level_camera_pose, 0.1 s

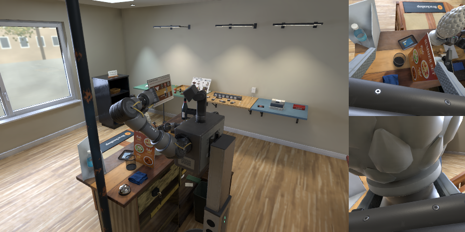R -301 888 1696, -87 -1 -49, -49 -1 87, 79. L -266 514 1243, -44 70 56, 78 0 62, 110. Base. Camera 1001, 0 38 92, 100 0 0
R425722674413499451451499587079 L433628561456570556578500562110 B500500500

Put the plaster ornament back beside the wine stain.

R425725673413499450450499587069 L434628561
